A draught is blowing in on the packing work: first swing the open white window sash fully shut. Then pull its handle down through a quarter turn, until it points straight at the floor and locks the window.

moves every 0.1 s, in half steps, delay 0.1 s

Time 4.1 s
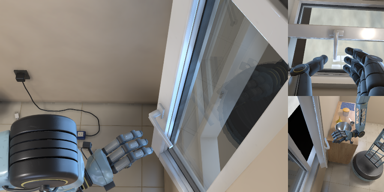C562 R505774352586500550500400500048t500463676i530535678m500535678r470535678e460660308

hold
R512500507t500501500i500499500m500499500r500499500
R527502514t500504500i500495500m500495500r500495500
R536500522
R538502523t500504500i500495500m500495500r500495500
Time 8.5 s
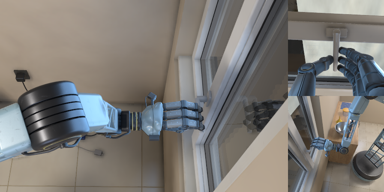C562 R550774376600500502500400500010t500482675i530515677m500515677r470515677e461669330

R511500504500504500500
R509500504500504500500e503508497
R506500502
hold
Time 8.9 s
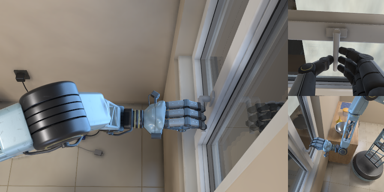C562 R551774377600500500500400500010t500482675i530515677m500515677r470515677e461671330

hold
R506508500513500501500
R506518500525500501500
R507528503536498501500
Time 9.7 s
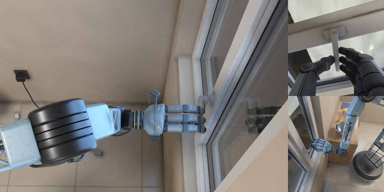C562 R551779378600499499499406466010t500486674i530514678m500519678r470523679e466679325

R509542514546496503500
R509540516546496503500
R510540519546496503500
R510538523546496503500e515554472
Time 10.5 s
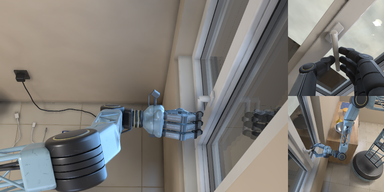C562 R551789383600499498498440420010t500486673i530515678m500519679r470524679e471697317

R511526534547496501500
R510524536547494501500
R512520537547494501500
R511518538545494500500
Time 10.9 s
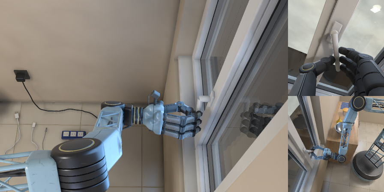C562 R551792388600500498498466406010t500486673i530514678m500519678r470524679e472705314

R510516540545496500500
R510512540548496499500
R512508541548496499500
R511506538541494499500e501542492
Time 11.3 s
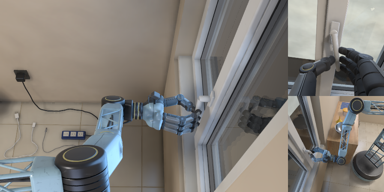C562 R551794393600500498498495400010t500486673i530514678m500519679r470524679e472713313

R512502537537494499500e500536494
R511500532531494497500e500530496
R512500530527496497500e499524497
R511498528522496498500
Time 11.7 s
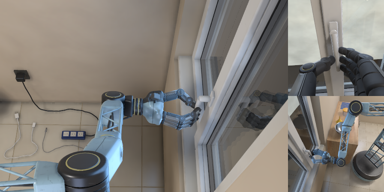C562 R551794397600500498498514401010t500486673i530515678m500519678r470524679e472719311

R512498526520496497500
hold
hold
hold
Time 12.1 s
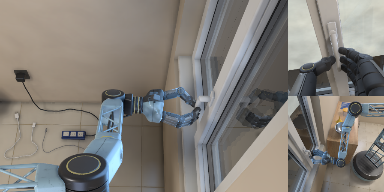C562 R551794398600500498498521402010t500488673i530514678m500521679r470527680e472720311

R511500515496494499500t500508497i500494498m500491498r500487497
R512502509488494498500t500499500i500499500m500499500r500499500
R512502502482496497500i500500499m500501500r500501500
R510502497481496499500i500499499
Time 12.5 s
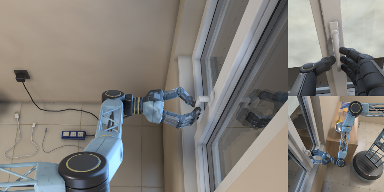C562 R551794398600500499499513401013t500487673i530519679m500523680r470528680e472718312

R502500494483498500500t500499500i500498499m500499499r500501500
R496500494487498499500t500498500m500500499r500502500
R488500493t500495500i500501499m500504500r500505500
R478500496t500488501i500509499m500507500r500505499
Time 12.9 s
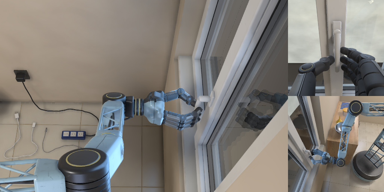C562 R551794397600499500500504400018t500483673i530519678m500524679r470530680e472716312

R458500497t500481501i500514499m500509499r500506498
R444498502t500482502i500514500m500509499r500507498
R427500506t500485502i500512501m500510500r500509499
R419500505t500488501i500511501m500511500r500510500
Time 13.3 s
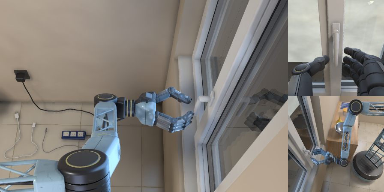C562 R541794397600500501501504400047t500464675i530534678m500534678r470538678e472715312

R413502503t500490501i500510500m500510500r500509500
R416500502t500493500
R427500500500502500500r500502500
R442500501r500499500
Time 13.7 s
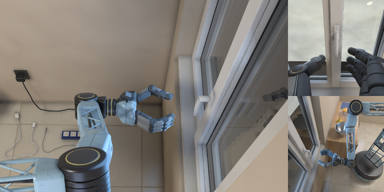C562 R524794397600500501501503400065t500455676i530544678m500544678r470546678e472715313

R461502500r500498500
R474502501t500499500
R487500499
hold
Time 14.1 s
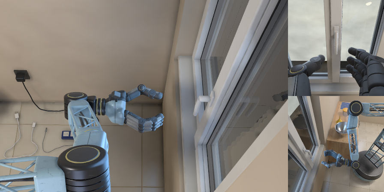C562 R518794397600500500500503400067t500454676i530544678m500544678r470545678e472716314

hold
hold
hold
hold
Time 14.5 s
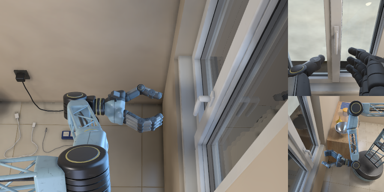C562 R518794397600500500500504400067t500454676i530544678m500544678r470544678e472716314

hold
hold
hold
hold
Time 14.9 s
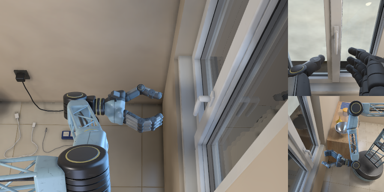C562 R518794397600500500500504400067t500454676i530544678m500544678r470544678e472716314

done
